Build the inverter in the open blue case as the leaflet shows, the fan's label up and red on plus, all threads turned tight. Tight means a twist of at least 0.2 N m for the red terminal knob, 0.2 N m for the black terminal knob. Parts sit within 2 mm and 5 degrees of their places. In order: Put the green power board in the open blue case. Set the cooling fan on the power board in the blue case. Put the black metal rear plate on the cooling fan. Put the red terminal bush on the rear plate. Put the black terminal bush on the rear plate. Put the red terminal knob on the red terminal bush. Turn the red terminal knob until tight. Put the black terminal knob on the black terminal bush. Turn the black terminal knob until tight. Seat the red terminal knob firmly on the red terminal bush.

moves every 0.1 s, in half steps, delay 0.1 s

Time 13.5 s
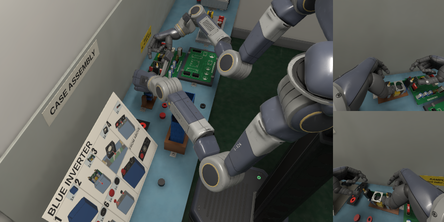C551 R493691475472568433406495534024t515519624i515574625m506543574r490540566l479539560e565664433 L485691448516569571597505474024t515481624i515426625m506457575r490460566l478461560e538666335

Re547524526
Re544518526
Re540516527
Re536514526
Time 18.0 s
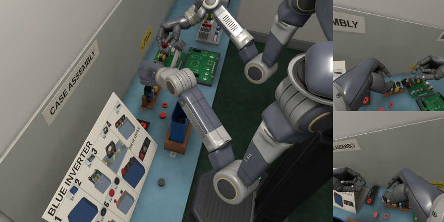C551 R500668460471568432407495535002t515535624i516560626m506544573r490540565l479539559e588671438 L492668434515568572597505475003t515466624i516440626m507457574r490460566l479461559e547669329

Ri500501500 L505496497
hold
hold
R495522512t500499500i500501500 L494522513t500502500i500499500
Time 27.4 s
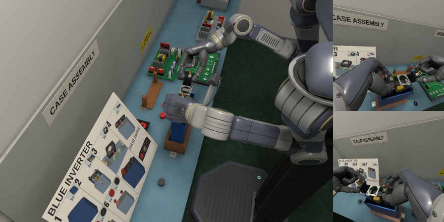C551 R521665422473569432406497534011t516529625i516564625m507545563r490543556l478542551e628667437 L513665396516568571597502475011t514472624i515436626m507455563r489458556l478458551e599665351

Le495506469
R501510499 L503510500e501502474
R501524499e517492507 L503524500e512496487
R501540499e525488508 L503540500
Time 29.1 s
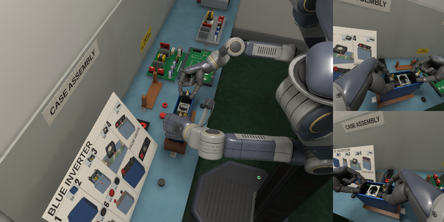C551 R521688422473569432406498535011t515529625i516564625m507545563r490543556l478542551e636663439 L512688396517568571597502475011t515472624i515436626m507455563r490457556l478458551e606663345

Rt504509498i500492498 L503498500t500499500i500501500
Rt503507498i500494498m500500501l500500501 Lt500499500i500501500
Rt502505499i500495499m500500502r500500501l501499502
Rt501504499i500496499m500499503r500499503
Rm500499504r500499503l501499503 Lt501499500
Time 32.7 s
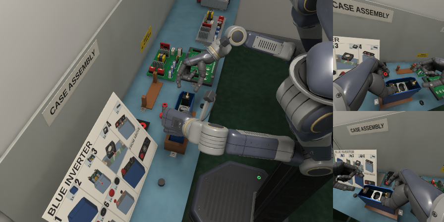C551 R521678424480575437404497527032t515514624i515579625m506543574r490540566l478540559e629667439 L508675389514567572598501479031t515485624i515422626m506456574r490460566l478461560e600665345

R502496531528476493500t500499500 L449486409504486498500t500501500
R502504534529476494500 L448492408503488500500
R503512535531476495500 L451492411503488500500
R503516532530474497500 L454492413503486497500
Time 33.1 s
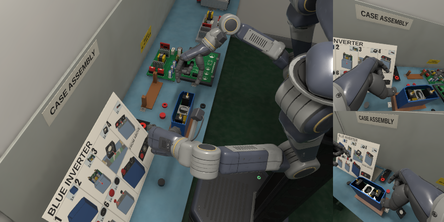C551 R522679432494588453400498509033t515513624i515580625m506543574r490540566l478540559e618670438 L497673370507566575599501489032t515486624i515421626m506456574r490460566l478461560e588670345

R505520531528474498500 L460492427501488499500
R506524529530476500500 L471492445501492499500
R506526529531476501500 L484494467
R506528527530476503500 L495496488500498500500
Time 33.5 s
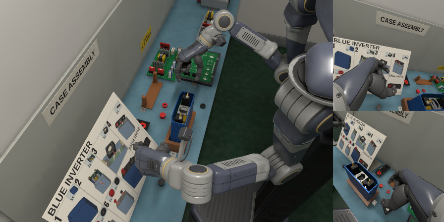C551 R523685439501596473401499490033t515513624i515580625m506543574r490540566l478540559e613672437 L490671357504564576600499496032t515486624i515421626m506456574r490460566l478461560e579672343

R506530524529476504500
R507534522529476507500
R505536521529476507500
R505538518529476510500
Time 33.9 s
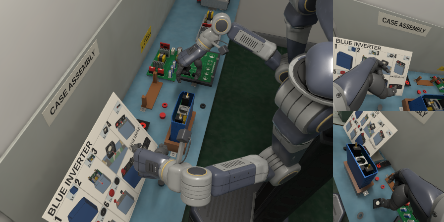C551 R523693445501600495404499471033t515513624i515580625m506543574r490540566l478540559e615671437 L489671357503565576600500496032t515486624i515421626m506456574r490460566l478461560e579672343

R505540515529476510500
R505540512528476511500
R506542511526476513500
R508544509525476514500
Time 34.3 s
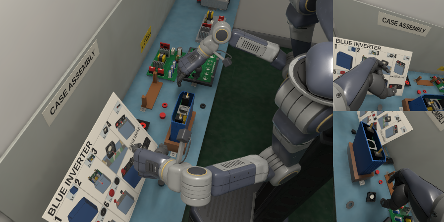C551 R524702449492599515411499454033t515513624i515580625m506543574r490540566l478540559e622669439 L489671357503565576600500496032t515486624i515421626m506456574r490460566l478461560e579672343

R507546507526476515500
R506546505525476517500
R506546502522476517500 L501500499
R506544502522476517500e534482525
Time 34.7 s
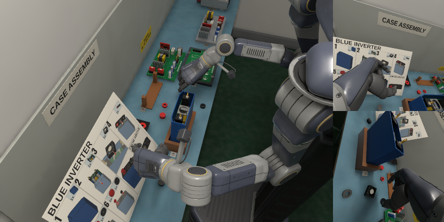C551 R524712451476592530421499438033t515513624i515580625m506543574r490540566l478540559e631666442 L489671357503565576600500496032t515486624i515421626m506456574r490460566l478461560e578672342

R506536502519480514500
R504524501512488511500
R503516500508492509500
R504514498506492508500
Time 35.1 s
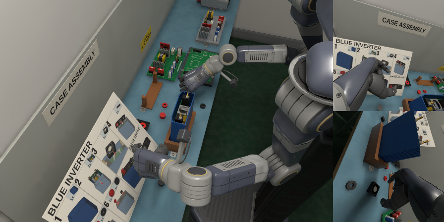C551 R524718452464586536429500430033t515513624i515580625m506543574r490540566l478540559e635663446 L489671357503565576600500496032t515486624i515421626m506456574r490460566l478461560e578672343

R503510500
R503504500501498501500
hold
hold
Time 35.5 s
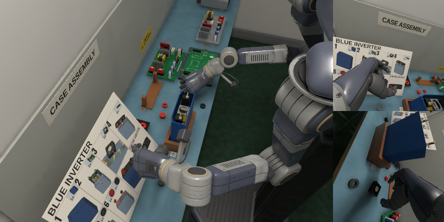C551 R524719452462585537431500428033t515513624i515580625m506543574r490540566l478540559e636663447 L489671357503565576600500496032t515486624i515421626m506456574r490460566l478461560e579672343

R501502499
R501516499
R500532497
R500538500
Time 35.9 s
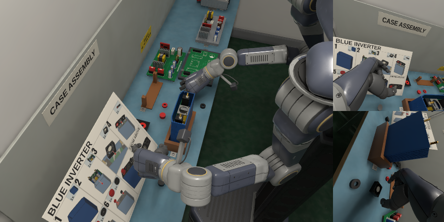C551 R524723452462585537430500428033t515513624i515580625m506543574r490540566l478540559e635663447 L489671357503565576600500496032t515486624i515421626m506456574r490460566l478461560e579672343

R500536500500502500500
R501528499
R503520500500500500500
R503510500
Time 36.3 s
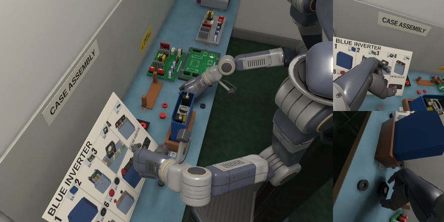C551 R524729452462585537430500429033t515513624i515580625m506543574r490540566l478540559e634664448 L489671357503565576600500496032t515486624i515421626m506456574r490460566l478461560e579672343

hold
hold
Rt500505500i500496500
Rt500508500i500492500
Rt500505500i500495500r500500499
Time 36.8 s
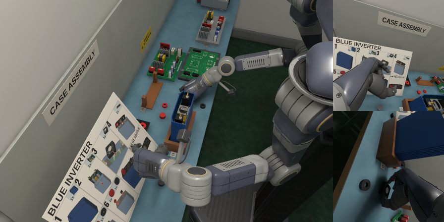C551 R524730452462585537430500429028t515517624i515576626m506543574r490540566l478540559e634664448 L489671357503565576600500496032t515486624i515421626m506456574r490460566l478461560e579672343

Rr499500500
Rt500503500i500495500r500500501
Ri500495500r500500501
Rt500504500
Ri500496499r500500499
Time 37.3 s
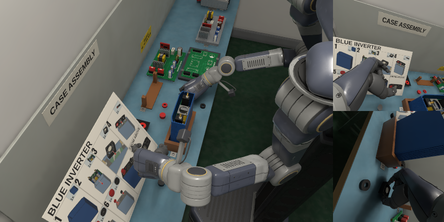C551 R524730452462585537430500429023t515520624i515572626m506543574r490540566l478540559e634664448 L489671357503565576600500496032t515486624i515421626m506456574r490460566l478461560e579672343

Rt501509498i501491498m500500498r500500497l501500498
Rt501515497i502485496m500500497
Rm500500497r500500497l501501497
Rt501515497i502485497m500500497r500500497
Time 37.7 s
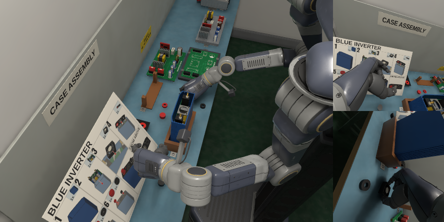C551 R524730452462585537430500429021t515521624i515571625m506543571r490540564l479540557e634664448 L489671357503565576600500496032t515486624i515421626m506456574r490460566l478461560e579672343

Rm500500497r500500497l500500498
Rm500500497r500500497l500500498
hold
R501496499m500500497r500501497l500501498
R501474499500498500500
